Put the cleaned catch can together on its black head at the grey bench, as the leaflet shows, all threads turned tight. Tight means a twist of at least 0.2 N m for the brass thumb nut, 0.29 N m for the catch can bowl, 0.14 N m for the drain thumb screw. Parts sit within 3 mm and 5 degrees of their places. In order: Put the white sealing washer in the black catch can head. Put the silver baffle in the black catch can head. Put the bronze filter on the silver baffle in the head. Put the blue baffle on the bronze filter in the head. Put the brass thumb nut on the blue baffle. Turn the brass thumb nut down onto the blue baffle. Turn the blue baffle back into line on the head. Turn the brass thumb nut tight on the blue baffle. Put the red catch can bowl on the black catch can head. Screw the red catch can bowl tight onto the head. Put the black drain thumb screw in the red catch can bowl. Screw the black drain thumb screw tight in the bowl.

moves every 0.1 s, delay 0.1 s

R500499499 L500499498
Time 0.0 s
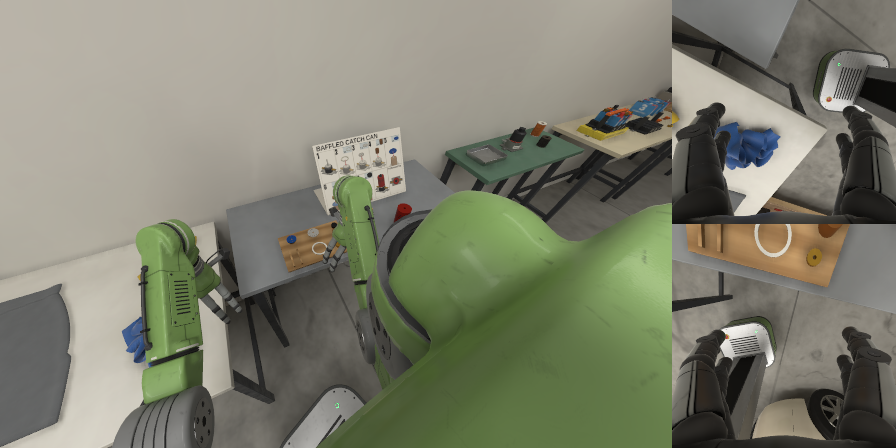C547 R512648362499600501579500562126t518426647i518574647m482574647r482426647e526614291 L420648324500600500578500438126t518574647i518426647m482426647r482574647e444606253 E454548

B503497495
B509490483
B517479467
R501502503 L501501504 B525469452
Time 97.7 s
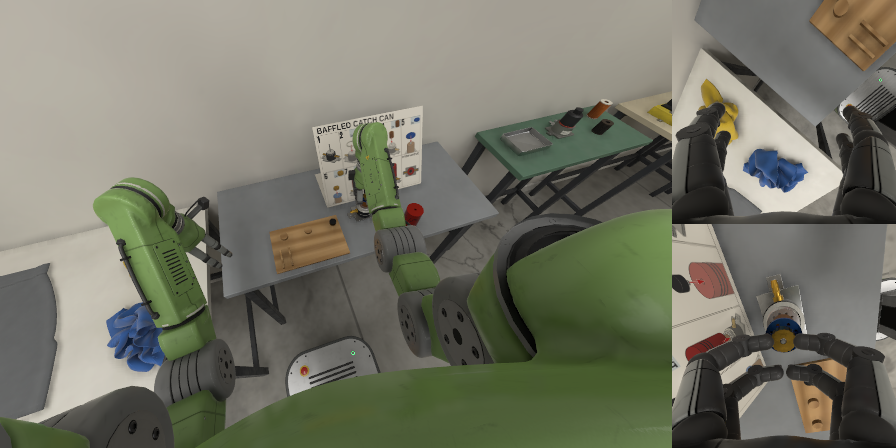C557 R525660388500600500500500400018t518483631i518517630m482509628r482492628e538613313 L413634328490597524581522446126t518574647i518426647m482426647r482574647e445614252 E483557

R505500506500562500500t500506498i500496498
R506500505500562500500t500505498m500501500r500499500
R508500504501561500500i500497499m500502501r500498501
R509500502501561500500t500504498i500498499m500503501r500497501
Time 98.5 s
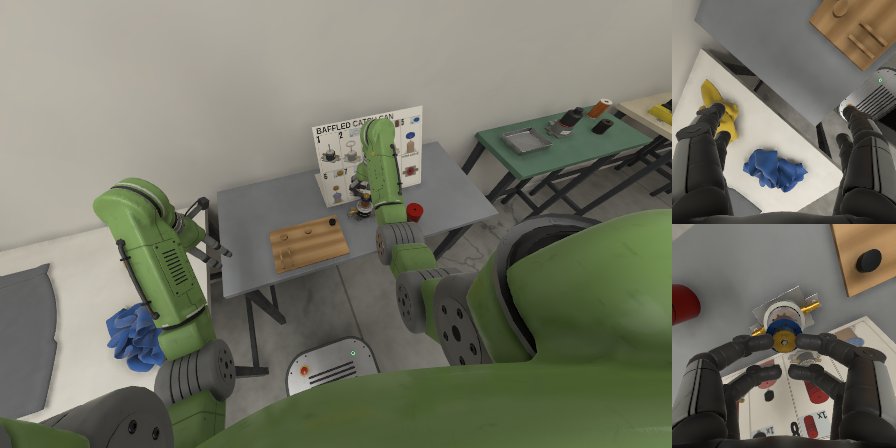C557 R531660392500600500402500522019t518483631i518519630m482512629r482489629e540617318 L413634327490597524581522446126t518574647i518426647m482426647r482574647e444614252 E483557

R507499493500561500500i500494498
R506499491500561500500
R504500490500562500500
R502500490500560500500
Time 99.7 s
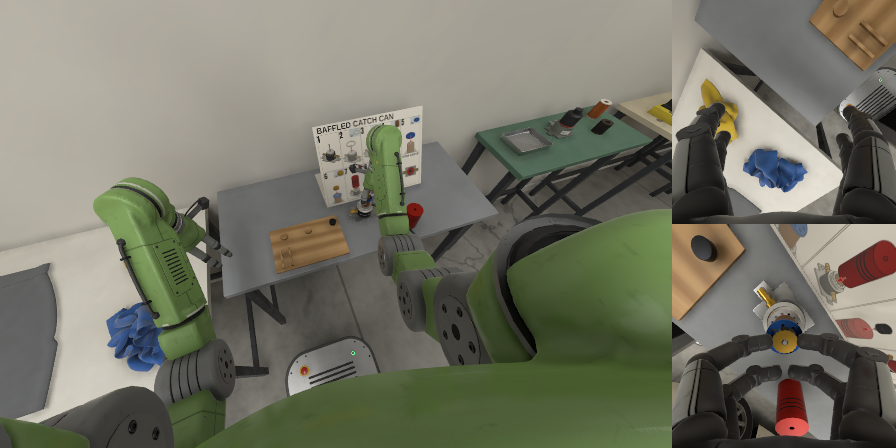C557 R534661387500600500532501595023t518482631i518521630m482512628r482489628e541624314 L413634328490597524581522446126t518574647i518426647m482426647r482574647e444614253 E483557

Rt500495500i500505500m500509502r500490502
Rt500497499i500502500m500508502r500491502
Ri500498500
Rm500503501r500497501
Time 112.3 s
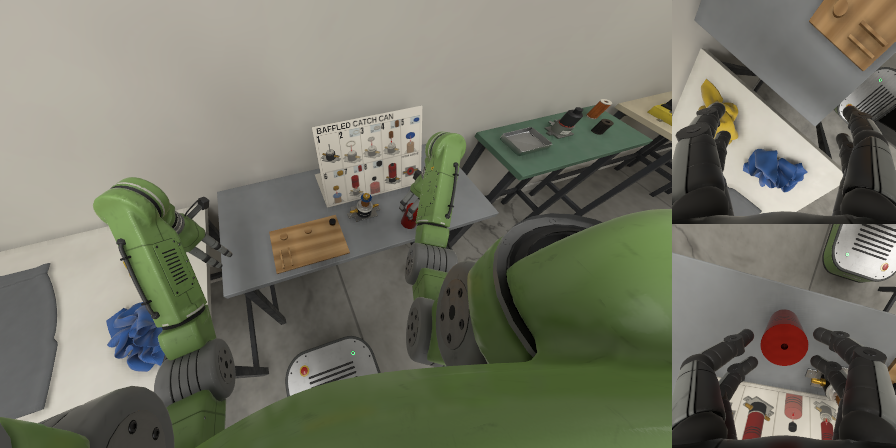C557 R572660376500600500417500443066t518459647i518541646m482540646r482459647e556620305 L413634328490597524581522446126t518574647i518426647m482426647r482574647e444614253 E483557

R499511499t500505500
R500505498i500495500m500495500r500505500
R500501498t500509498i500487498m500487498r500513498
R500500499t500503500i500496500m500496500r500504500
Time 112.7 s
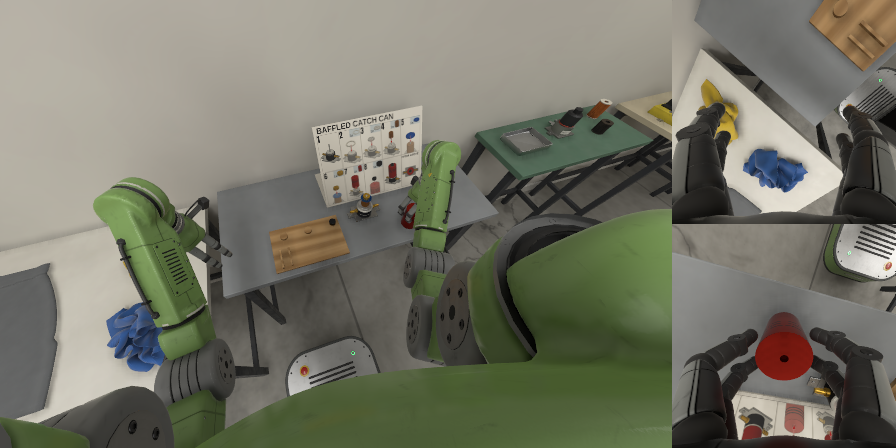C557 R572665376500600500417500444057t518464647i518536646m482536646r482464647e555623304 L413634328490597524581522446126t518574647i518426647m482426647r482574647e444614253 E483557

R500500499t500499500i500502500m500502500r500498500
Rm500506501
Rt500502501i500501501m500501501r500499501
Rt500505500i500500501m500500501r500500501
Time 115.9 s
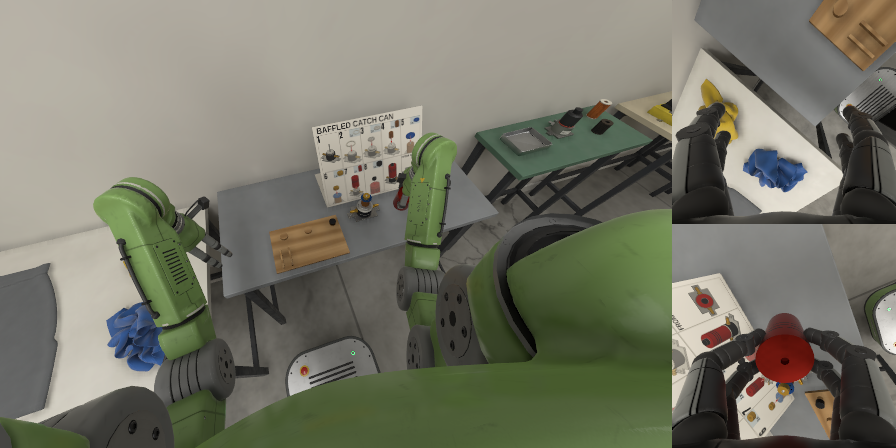C557 R559644379504595532496532405040t519473646i518529646m482530646r482472646e550624293 L413634328490597524581522446126t518574647i518426647m482426647r482574647e444614253 E483557

R479484505500451485500
R478485506499452485500
R477487506496452486500
R476488507493452487500
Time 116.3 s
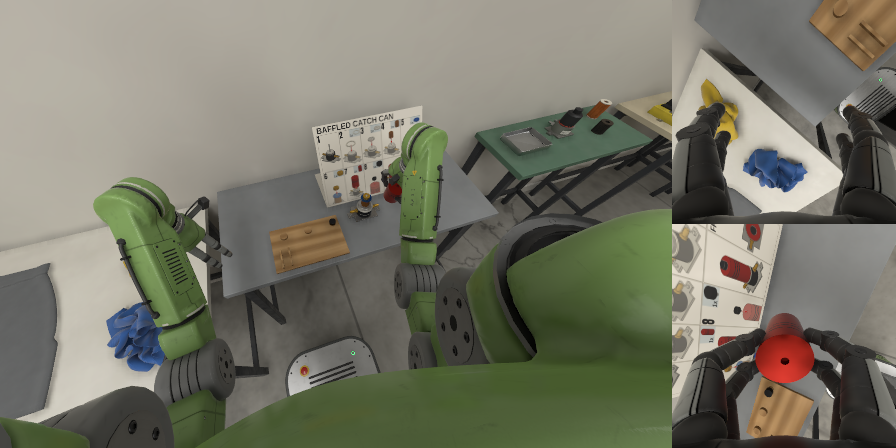C557 R550638382501594533565525428040t519473646i518529646m482530646r482472646e547619294 L413634328490597524581522446126t518574647i518426647m482426647r482574647e444614253 E483557

R474489508489453489500
R472491509486457491500
R472494510485463494500
R472498510485469496500
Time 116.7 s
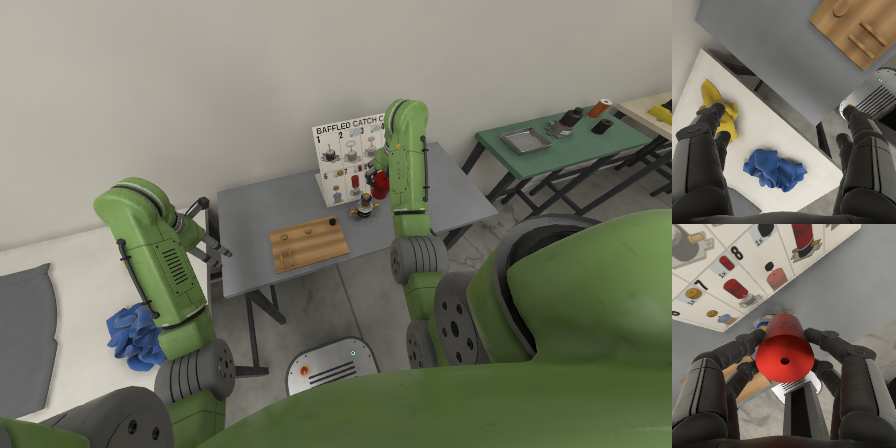C557 R539635385499599515598504482040t519473646i518529646m482530646r482472646e544606303 L413634328490597524581522446126t518574647i518426647m482426647r482574647e444614253 E483557

R477507508489476498500
R483516505493482499500
R491526501497490500500e496498504 Le500501501
R497530499500496500500
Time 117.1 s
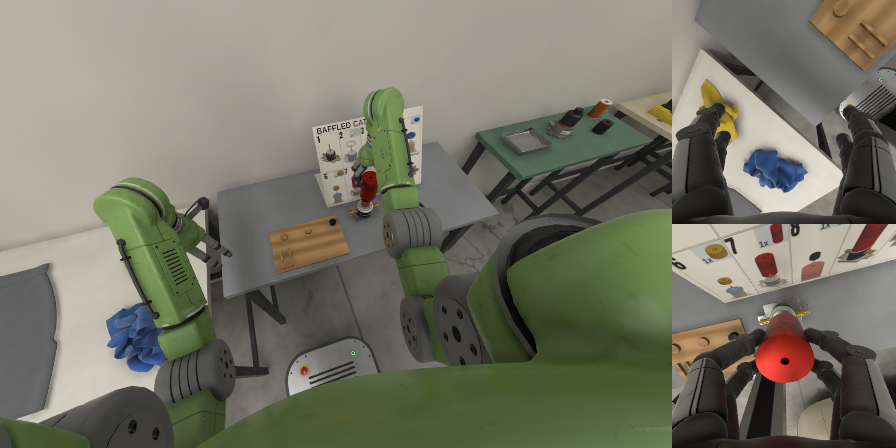C557 R530640388500600500599500514040t519473646i518529646m482530646r482472646e540597313 L413634327490597524581522446126t518574647i518426647m482426647r482574647e445614252 E483557

R500525498
R501518498
R501508499
R501504499
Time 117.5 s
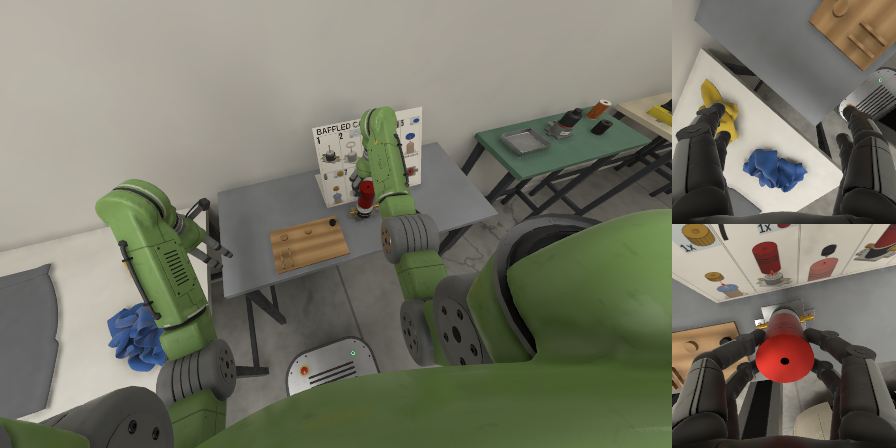C557 R529650388500600500599500516040t519473646i518529646m482530646r482472646e540600313 L413635328490597524581522446126t518574647i518426647m482426647r482574647e444615253 E483557

hold
hold
hold
Ri501479494m501477493r501522493
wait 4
R500500498
R500502498
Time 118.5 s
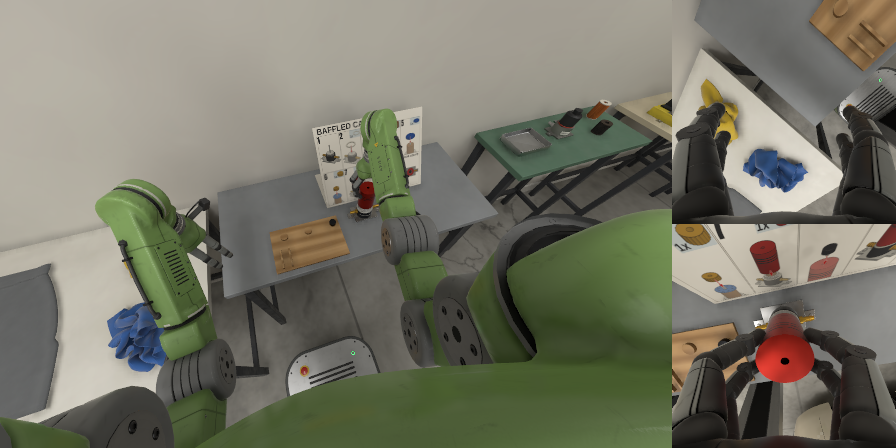C557 R530651388500600500599500516041t519473646i518529646m482530646r482472646e540601312 L413635328490597524581522446126t518574647i518426647m482426647r482574647e444615252 E483557

R500504498
R500503499i501479494m501477493r501522493
R500503499i501479494m501477493r501522493
R500502499i501479494m501477493r501522493
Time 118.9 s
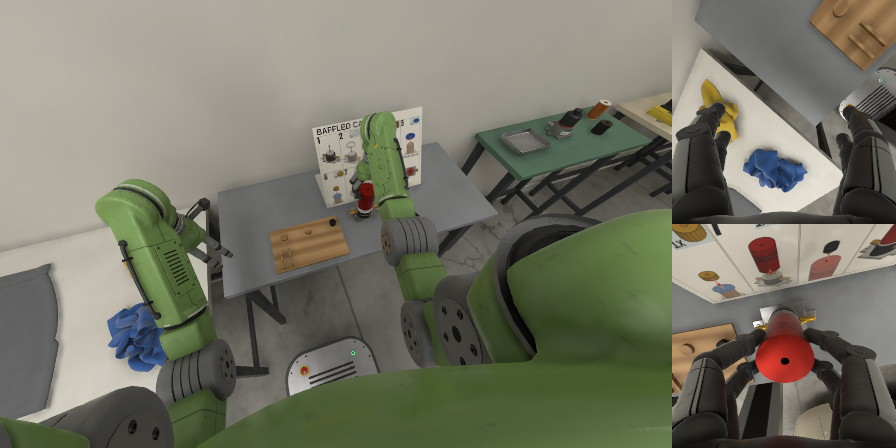C557 R530653388500600500599500516041t519473646i518529646m482530646r482472646e540602312 L413635328490597524581522446126t518574647i518426647m482426647r482574647e444615253 E483557

R501502498i501479494m501477493r501522493
R501501498i501479494m501477493r501522493
R500498499t499515496i501478494m501478494r501521493
R500498498t499515495i501479494m501478493r501521493
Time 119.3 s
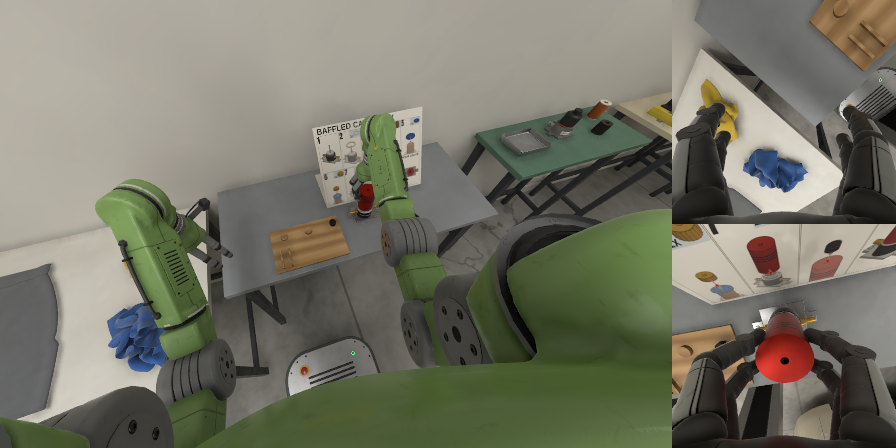C557 R530654388500600500599500516041t519473646i518529646m482529646r482472646e540603312 L413635327490597524581522446126t518574647i518426647m482426647r482574647e445615252 E483557

Ri501478494m501478493r501521493
Ri501479494m501478493r501521493
Ri502479494m502478493r501521493
Ri502479494m502478493r502521493
Ri502479494m502478493r502521493
R501498498500511500500i502479494m502478493r502521493
R501498498500528500500i502479494m502478493r502521493
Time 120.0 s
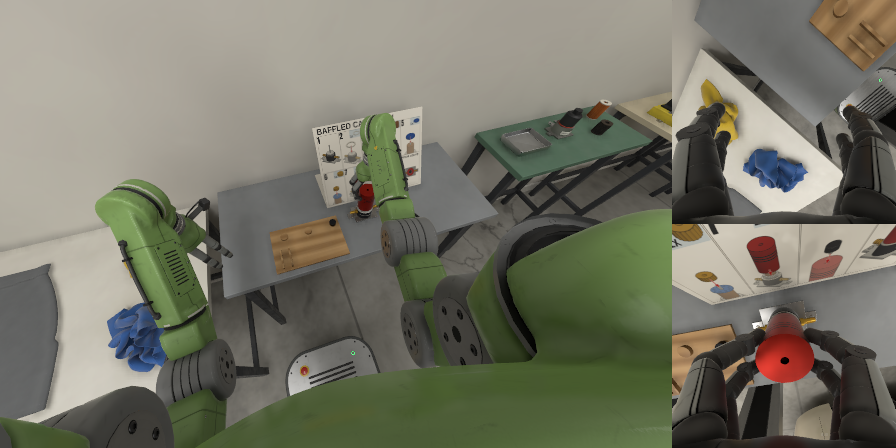C557 R530654388500600500599500514041t519473646i518529646m482530646r482472646e540603312 L413635327490597524581522446126t518574647i518426647m482426647r482574647e444615252 E483557

R501498498500543500500i502479494m502478493r502521493
R501498498500553500500i502479494m502478493r502522493
R501498498500558500500i502479494m502478493r502522493
R501498498500559500500i502479494m502478493r502522493
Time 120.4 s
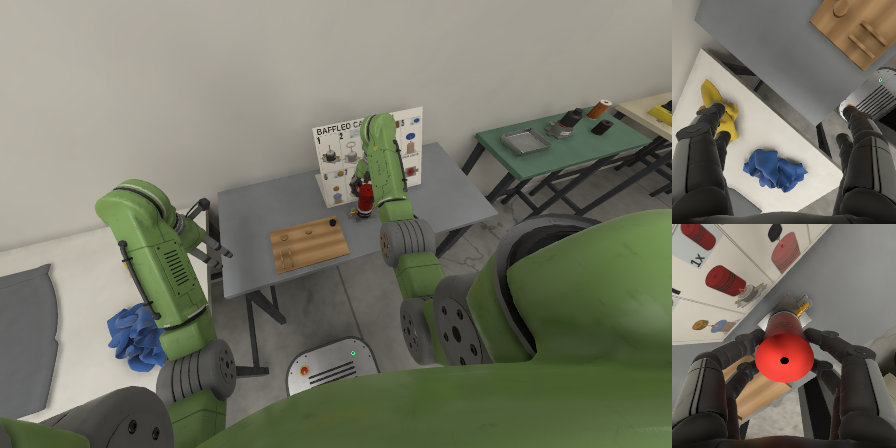C557 R530654388500600500587500451041t519472646i518529646m482529646r482472646e540605312 L413635327490597524581522446126t518574647i518426647m482426647r482574647e445615252 E483557

R501498498500558500500i502479494m502478493r502522493
R501498498500558500500i502479494m502478493r502522493
R501498498500558500500i502479494m502478493r502522493
R501498498500559500500i502479494m502478493r502522493
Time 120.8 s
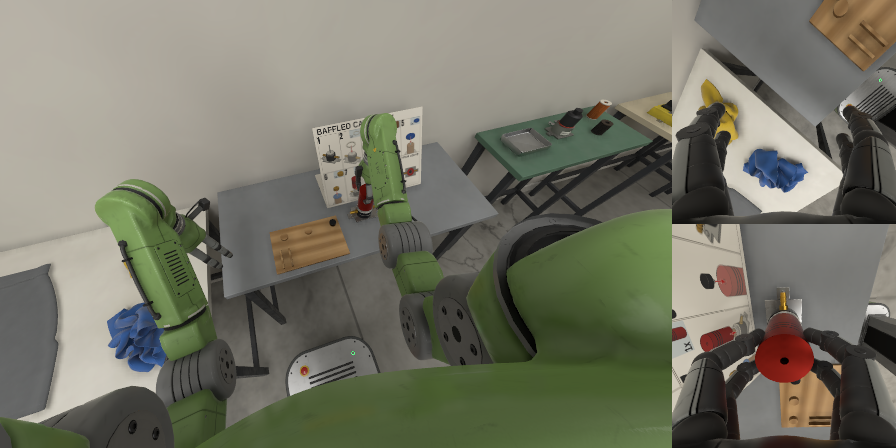C557 R530654388500600500522500402041t519472646i518529646m482529646r482472646e540609313 L413635327490597524581522446126t518574647i518426647m482426647r482574647e445615252 E483557

R500498498500559500500i502479494m502478493r502522493
R500498497500558500500i502479494m502478493r502522493
R500498497500558500500i502479494m502478493r502522493
R500498498500558500500i502480494m502478493r502522492
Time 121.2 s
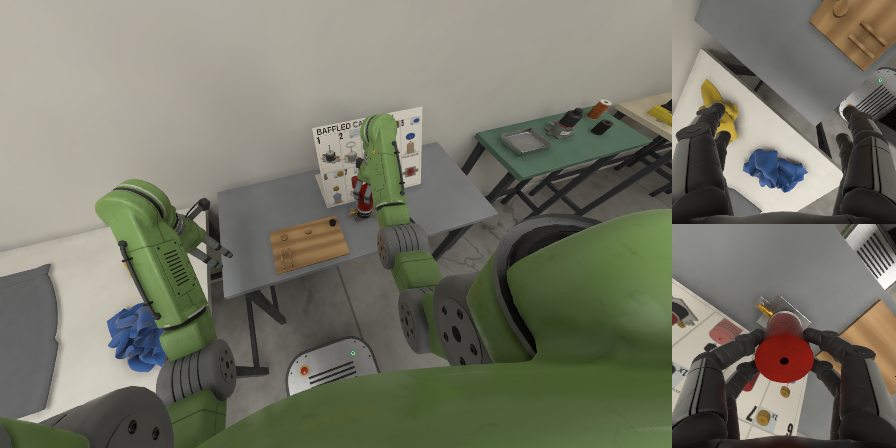C557 R530654388500600500441500419041t519472646i518529646m482529646r482471646e540613314 L413635327490597524581522446126t518574647i518426647m482426647r482574647e444615252 E483557

R500498497500559500500i502480494m502478493r502522492e500503503
R500498497500559500500i502480494m502478493r502522492e500499502
R500498498500558500500i502480494m502478493r502522493e500498502
R500498497500558500500i502479494m502478493r502522493
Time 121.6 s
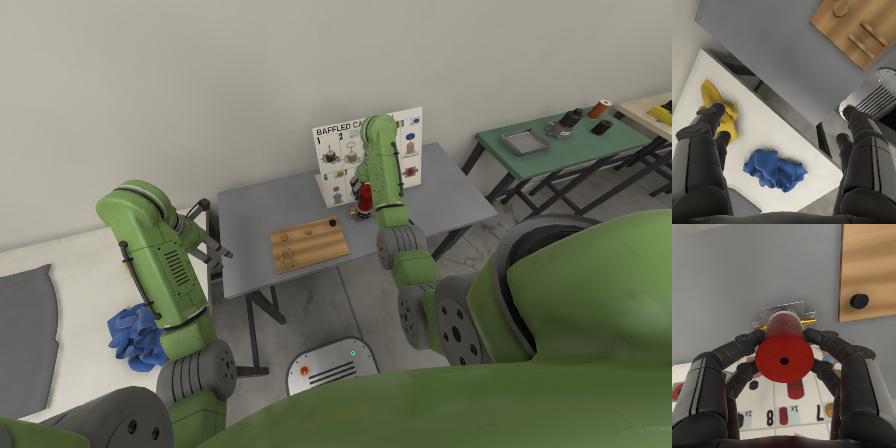C557 R530655388500600500400500492041t519472646i518529646m482529646r482472645e540615314 L413635327490597523581522446126t518574647i518426647m482426647r482574647e445616252 E483557

R500498497500558500500i502479494m502478493r502522493
R500498498500558500500i502479494m502478493r502522493
R500498498500558500500i502479494m502478493r502522493
R500498498500558500500i502479494m502478493r502522493
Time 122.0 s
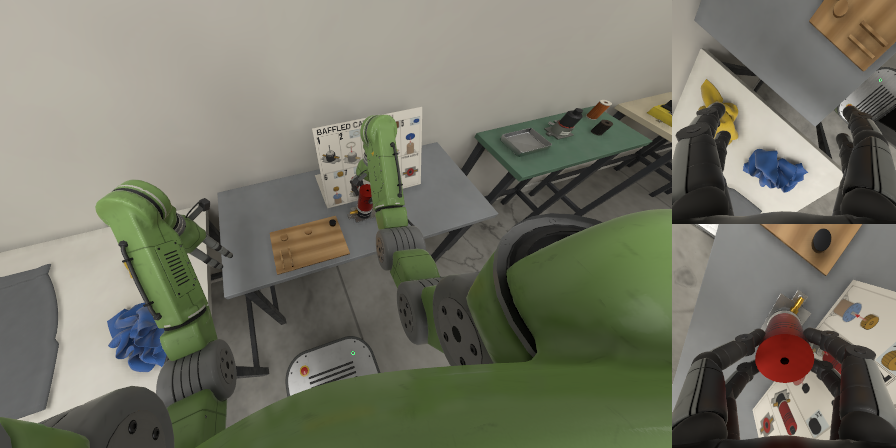C557 R530655388500600500428500570041t519473646i518529646m482530646r482472645e540617315 L413635327490597524581522446126t518574647i518426647m482426647r482574647e445616252 E483557

R500498498500557500500i502479494m502478494r502522493
R500498498500557500500i502479494m502478494r502521493
R500498498500554500500i502479494m502478494r502521493
R500498498500548500500t499514496i502480494m502478494r502520494
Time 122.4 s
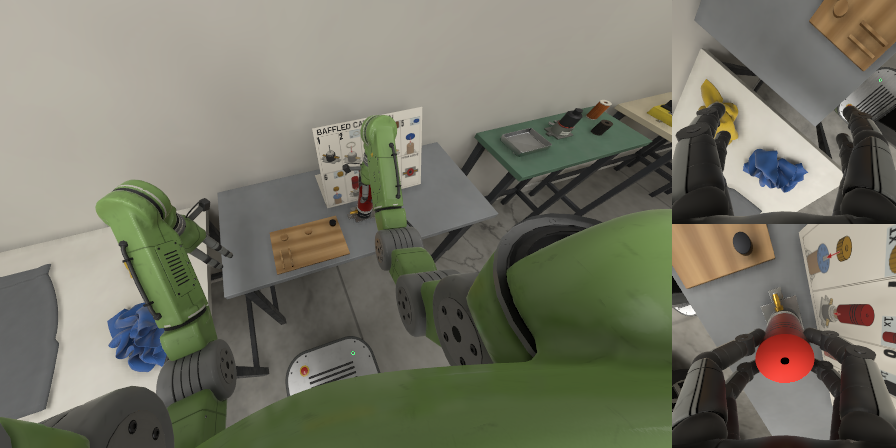C557 R530655388500600500504500600041t519473646i518529646m482530646r482472645e540620316 L413635327490597524581522446126t518574647i518426647m482426647r482574647e445616252 E483557

R500498498500534500500t499507499i501490498m501489498r501510498
R500498498500515500500t500499500i500499500m500499500r500500501
Ri500501500m500501500r500499500
R500499498500500500500t500498500i500501500m500501500r500498500
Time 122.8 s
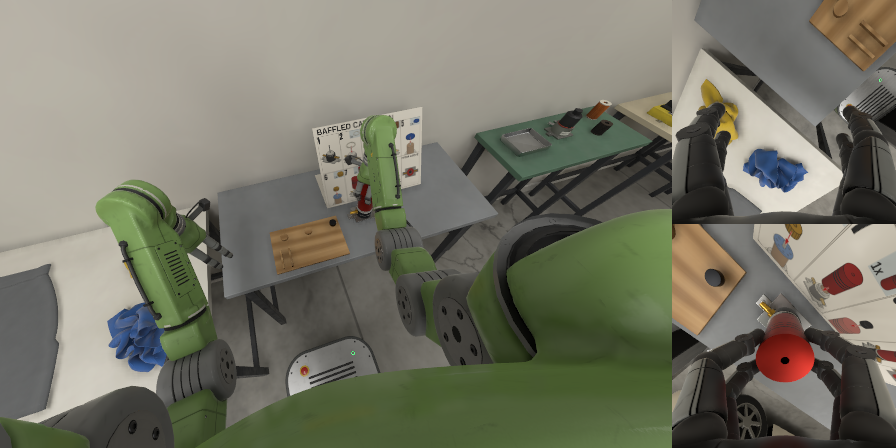C557 R530654388500600500542500591043t519471646i518531646m482531646r482471646e539620316 L413635327490597524581522446126t518574647i518426647m482426647r482574647e445616252 E483557

Rt500498500i500501500m500502500
Rt500498500i500502500r500497500
Rt500498500m500502500
Rr500499500
R500499499500488500500
R500498499500470500500m500499500
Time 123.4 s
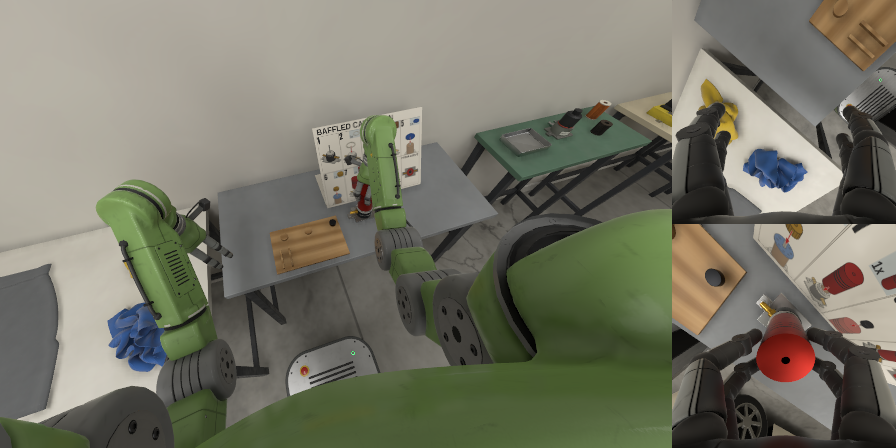C557 R530655388500600500542500591049t519468646i518534646m482534646r482468646e539620316 L413635328490597524581522446126t518574647i518426647m482426647r482574647e444616252 E483557

R501498499500455500500t500499500m500499500r500499500
R501499498500445500500
R501499498500440500500t500498500
R500499499500440500500m500501500
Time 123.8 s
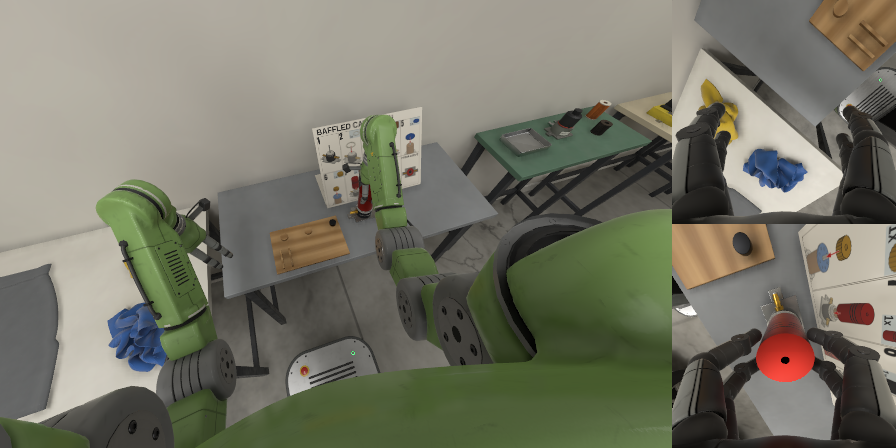C557 R530654388500600500484500599050t519468646i518534646m482534646r482468646e540618316 L413635328490597524581522446126t518574647i518426647m482426647r482574647e444616252 E483557

R500499499500440500500
R501499499500439500500
R501499499500439500500
R500499499500440500500r500499500
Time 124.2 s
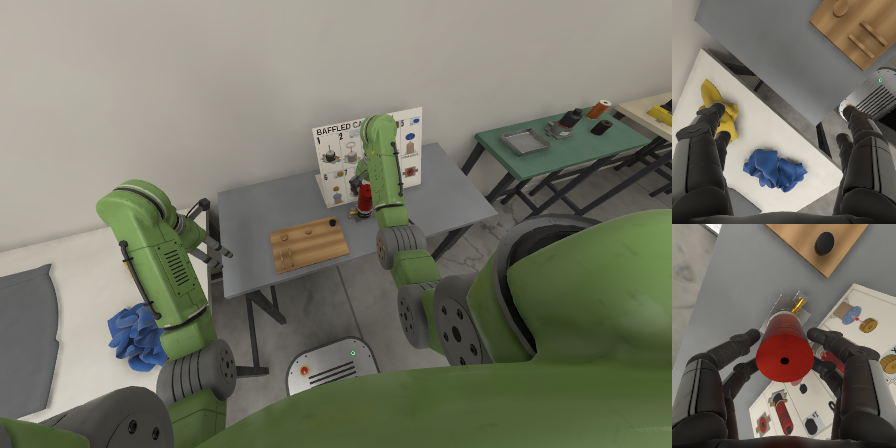C557 R530654388500600500413500549051t519466646i518534646m482534646r482467646e540615315 L413635328490597524581522446126t518574647i518426647m482426647r482574647e444616253 E483557

R500499499500439500500
R500499499500439500500
R500499499500440500500
R500499499500439500500
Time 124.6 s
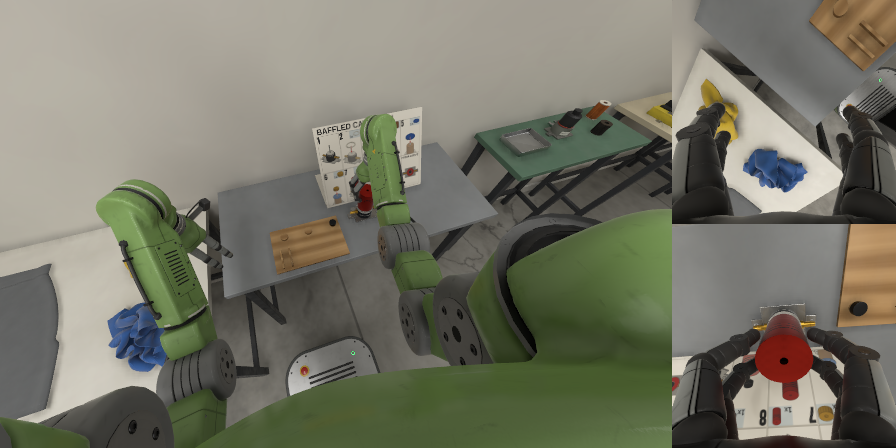C557 R530654388500600500407500463051t519466646i518534646m482534646r482467646e540611314 L413635328490597524581522446126t518574647i518426647m482426647r482574647e444616253 E483557

R500499499501440500500
R500499499501439501500
R500499498500439500500
R500498499500439500500
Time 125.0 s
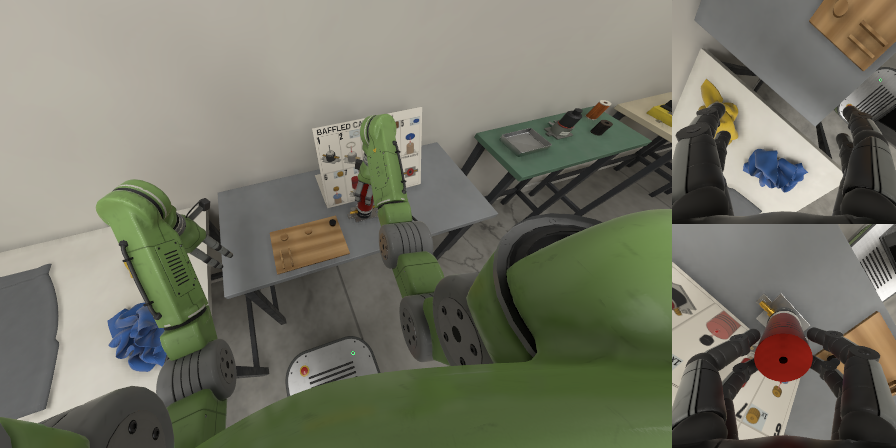C557 R530654388500600500471500404051t519466646i518534646m482534646r482467646e540608313 L413635328490597524581522446126t518574647i518426647m482426647r482574647e444616253 E483557

R500499499500439500500
R500499499500440500500
R500499499500440500500
R500499499501439500500
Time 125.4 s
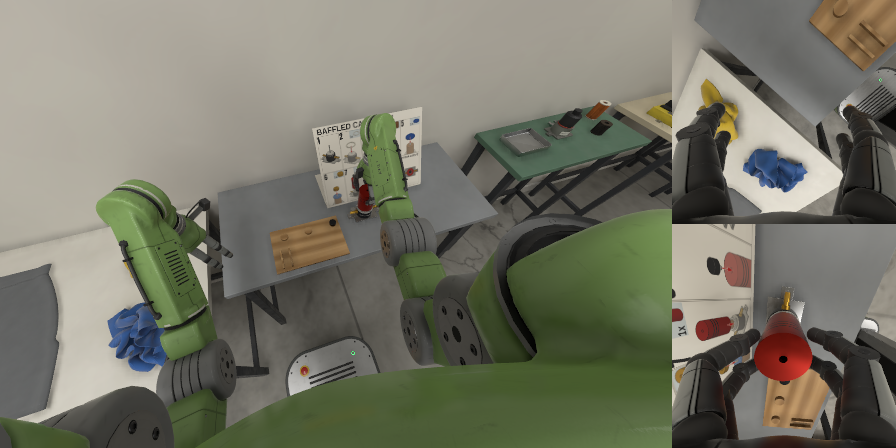C557 R530654388500600499557499418051t519466646i518534646m482534646r482467646e540604313 L413635328490597524581522446126t518574647i518426647m482426647r482574647e444616253 E483557

R501499498501439500500
R500499498500440500500
R500499499500443500500t500504500i500495500m500495500r500504500
R500499500500449500500
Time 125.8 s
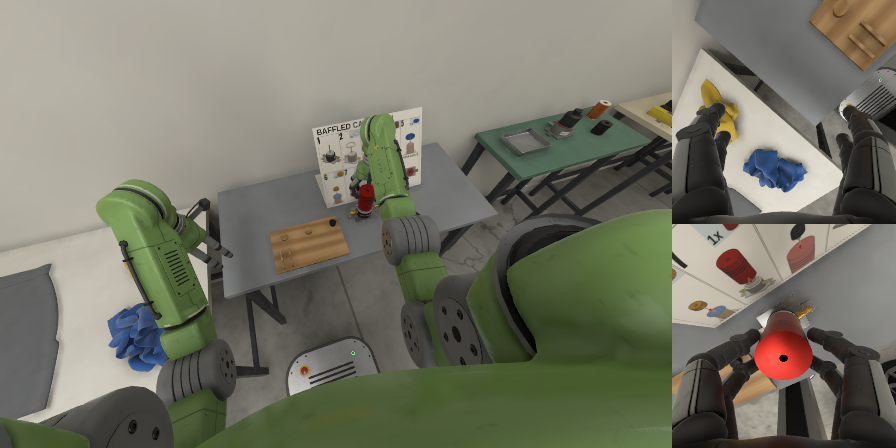C557 R530654388500600500600500492051t519466646i518534646m482534646r482467646e540600312 L413635328490597524581522446126t518574647i518426647m482426647r482574647e444616253 E483557

R501499499500465500500t500504500
R500499499500484501500t500499500i500501500m500495500r500504500e500491501 Le500501501
Rt499500500i500499500m500499500r500499501
R500499498500500500500t499507499i500489498m500490498r500509499
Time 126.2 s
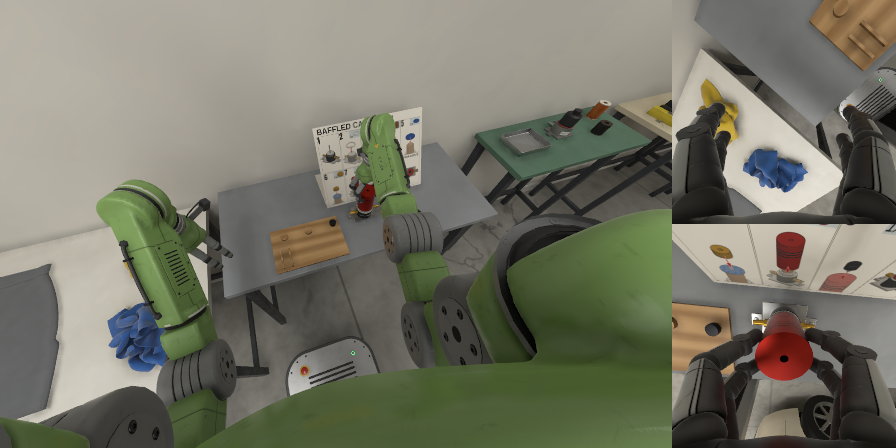C557 R530654388500600500590500544046t519469646i518531647m482530647r482470646e540597311 L413636328490597524581522446126t518574647i518426647m482426647r482574647e444616252 E483557

Rt500514496i500479494m500480494r500519495
R500499499500512500500t500518495i500473492m500474492r500525492
R500499499500530500500m500475492
R500499499500545500500i500475492
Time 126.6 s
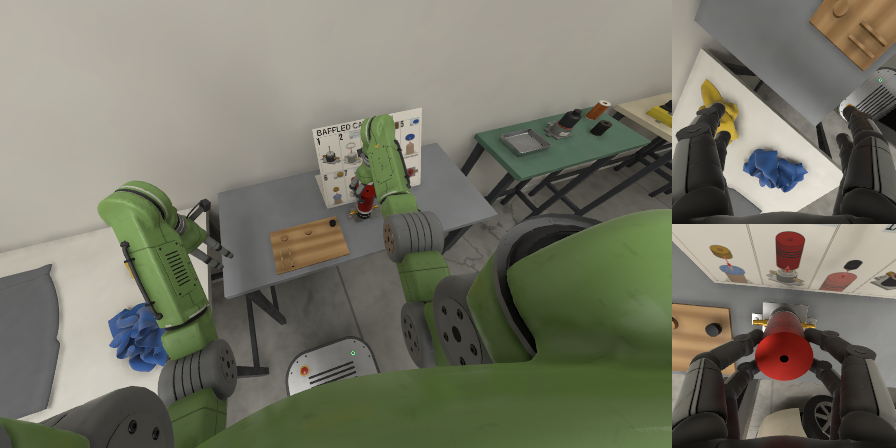C557 R530655388500600500593500538043t519471646i518530646m482528646r482472646e540597311 L413636328490597524581522446126t518574647i518426647m482426647r482574647e444616253 E483557

R500499499500554500500
R500499499500558500500
R500499499500560499500
R500499499500560499500
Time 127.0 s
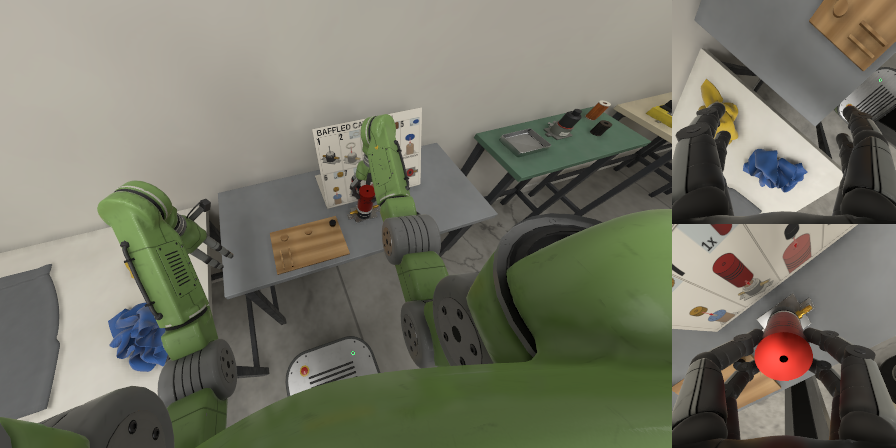C557 R530655388500600500594500465042t519471646i518529646m482528646r482472646e540601312 L413636328490597524581522446126t518574647i518426647m482426647r482574647e444616253 E483557

R500499499500560500500
R501499499500560500500
R501499498500560500500
R501499498500559500500
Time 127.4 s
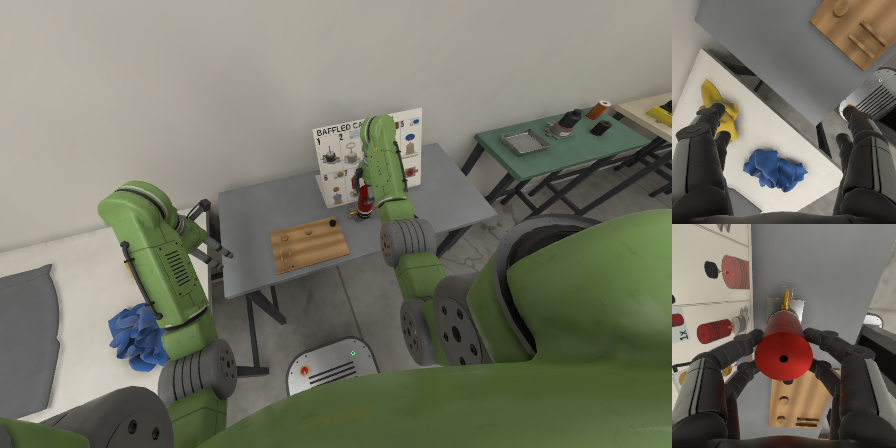C557 R530655388500600500532500405042t519471646i518529646m482528646r482472646e540605312 L413636328490597524581522446126t518574647i518426647m482426647r482574647e444616253 E483557

R501499498500559500500
R501499498500560500500
R501499498499560500500
R501499498499560500500
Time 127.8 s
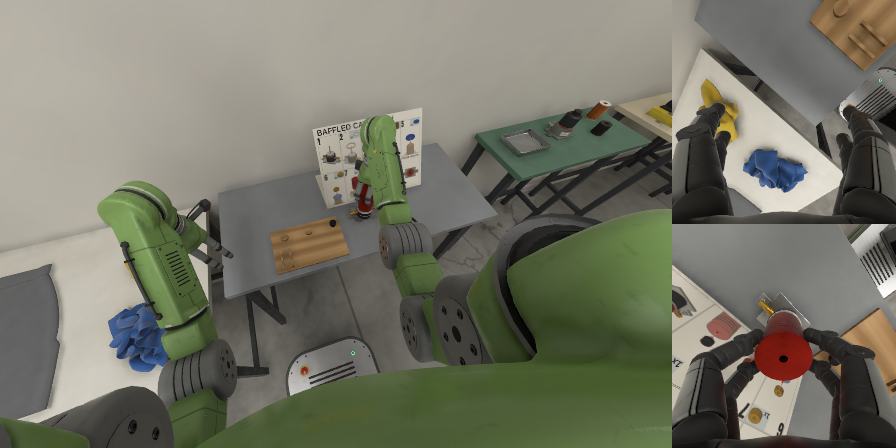C557 R530655388500600501448500415042t519471646i518529646m482528646r482472646e540610313 L413636327490597524581522446126t518574647i518426647m482426647r482574647e445616252 E483557

R501499498500560500500
R501499497500560500500
R500499497500560500500
R500498497500560500500
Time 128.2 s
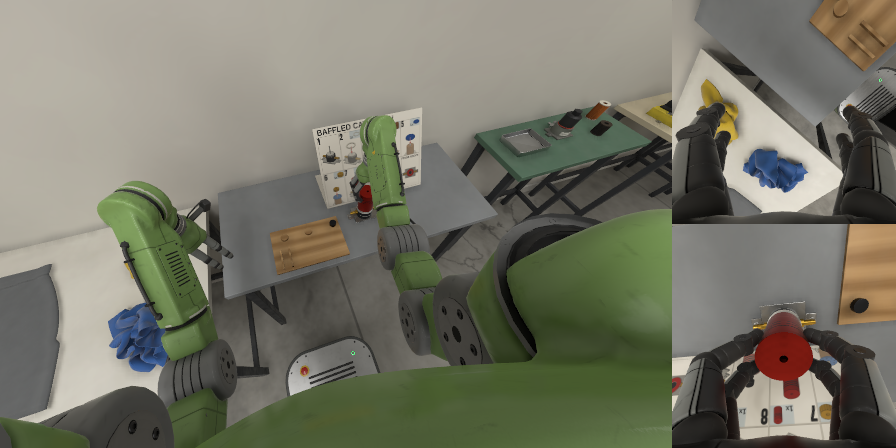C557 R530655388500600500401500486042t519471646i518529646m482528646r482472646e540613314 L413636327490597524581522446126t518574647i518426647m482426647r482574647e445616252 E483557

R500498497500560500500
R500499497500559501500
R500498497500559501500
R500498497500560500500
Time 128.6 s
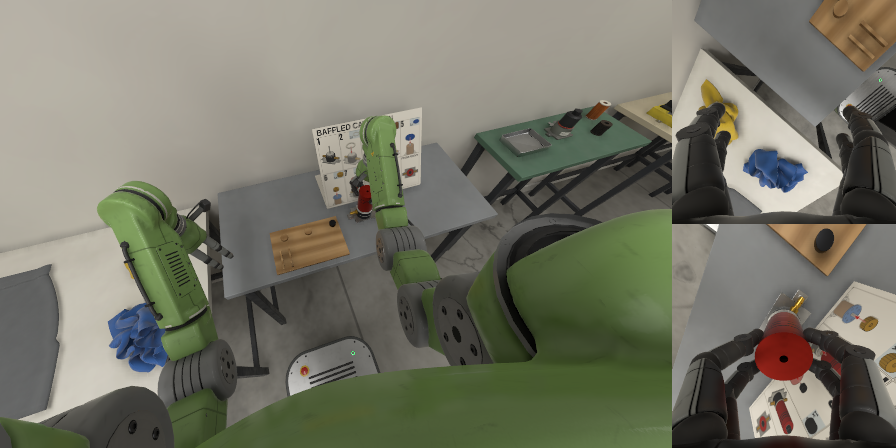C557 R530655388500600500426500567042t519471646i518529646m482528646r482472646e540617315 L413636327490597524581522446126t518574647i518426647m482426647r482574647e444616252 E483557

R499498498500560500500
R499498498500556500500
R499498498500550501500i500477493m500477493r500522494
R499498498500535500500t500508498i500489497m500489497r500511497
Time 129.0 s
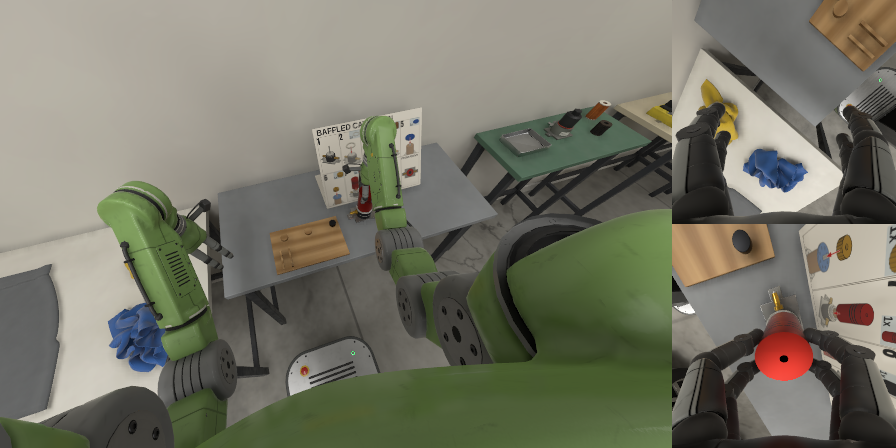C557 R530655388500600500503500600042t519471646i518529646m482528646r482472646e539619316 L413636327490597524581522446126t518574647i518426647m482426647r482574647e444616252 E483557

R499498498500516500500t500499500i500499500m500500501r500500501
Ri500501500m500501500r500499500
Rt500498500i500501500m500501500r500498500
Rt500498500i500501500m500501500r500498500
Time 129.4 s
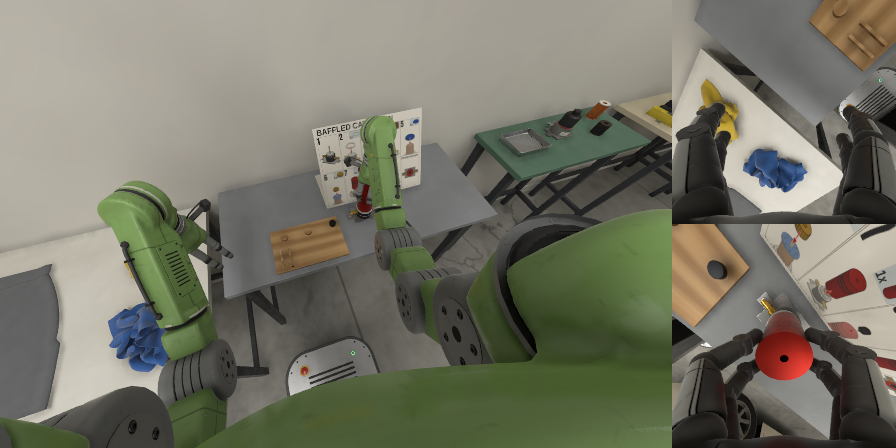C557 R530655388500600500534500594046t519469646i518531647m482530647r482470647e539620317 L413636328490597524581522446126t518574647i518426647m482426647r482574647e444616252 E483557

Rt500497500i500502500m500502500r500498500
Rt500498500r500498500
Rt500499500m500501499
R500499498500488500500t500501500
R500499498500470500500
R501500499500454500500
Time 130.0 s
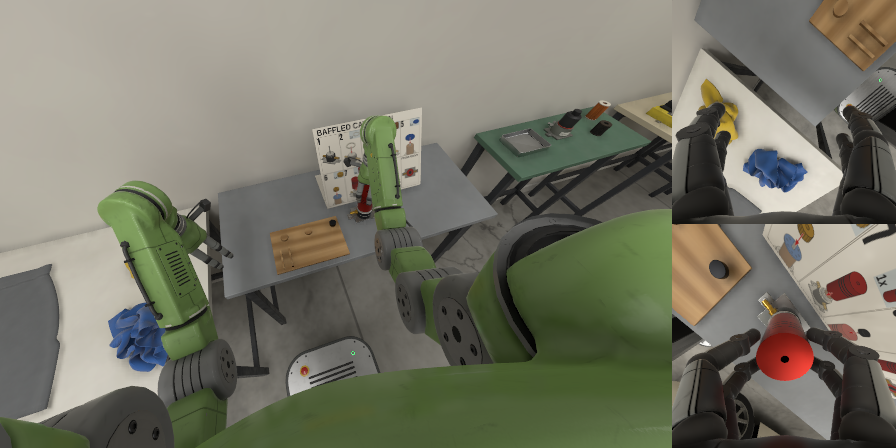C557 R530655388500600500528500596051t519467646i518533647m482533646r482468647e539620317 L413636328490597524581522446126t518574647i518426647m482426647r482574647e444616253 E483557

R501499499500445500500
R500499499500441500500m500499500
R500499499500439500500
R500499498500439500500
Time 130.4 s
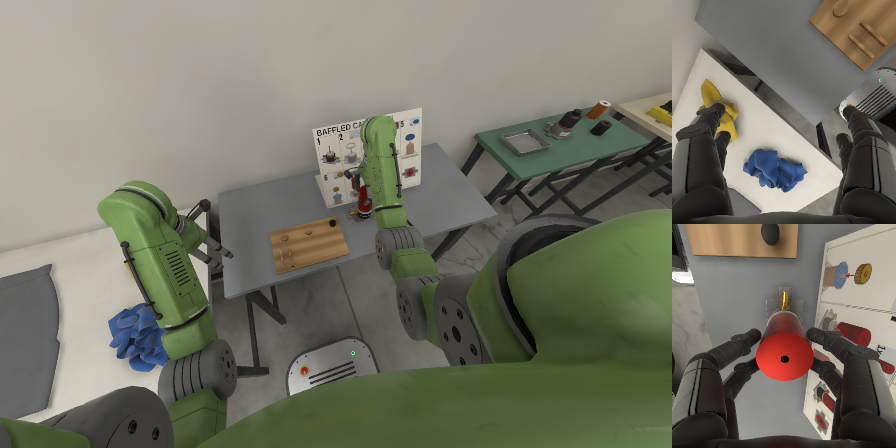C557 R530655388500600500454500589050t519468646i518533647m482533646r482468647e539618316 L413636328490597524581522446126t518574647i518426647m482426647r482574647e444616253 E483557

R501499498500439500500
R500500499500439500500
R500499499500439500500
R500499499500439500500
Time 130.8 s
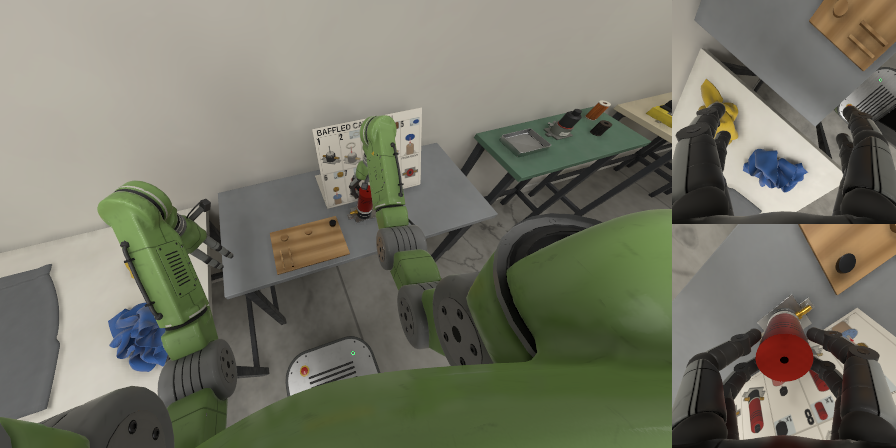C557 R530655388500600500402500519050t519468646i518533647m482532646r482467647e540615315 L413636328490597524581522446126t518574647i518426647m482426647r482574647e444616253 E483557

R500499499500440500500
R500499498500440501500
R500499499500439501500
R501500499501439500500
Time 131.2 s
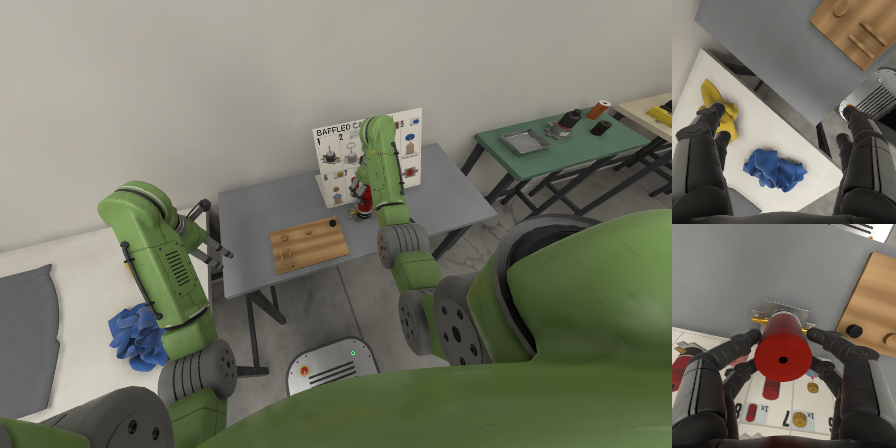C557 R530655388500600499424500435050t519468646i518533647m482532646r482467647e540612314 L413636328490597524581522446126t518574647i518426647m482426647r482574647e444616253 E483557

R500499499501440500500
R500499498500440500500
R500499499500439500500t500499500m500501500
R500499499500439500500
